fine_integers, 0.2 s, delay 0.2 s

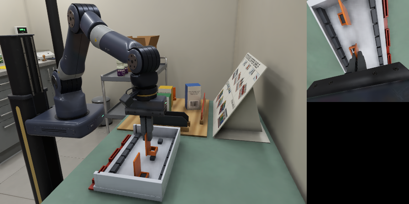R 524 -343 952, 0 0 -100, -100 5 0, 3. Base. Camera 667 -911 1254, -20 93 -32, 98 20 -3
52360,-34345,95165,-21625,22737,-2,301,0,0,0

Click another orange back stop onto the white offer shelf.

52330,-34352,94172,-21691,22808,-193,1,2,0,0
